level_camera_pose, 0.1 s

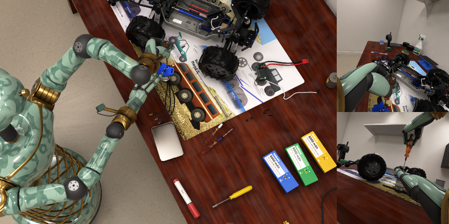R -127 1668 730, 2 69 73, 76 -48 44, 25, tips 46 87 63, 22 120 81, 4 129 86. L -20 1483 787, 72 61 35, 53 -15 -84, 0, tips 13 -35 103, 15 -42 104, 6 -39 51. Camera 2443, -2 93 36, 100 2 0
R468917433502569573576452544025t500500500i500500500m500500500 L495871447572561535553485416000t500500500i500500500m500500500

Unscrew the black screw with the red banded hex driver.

R468917433501569573576452544023m499496504 L495871447576561524540485410000t504469481i505525484m500501502
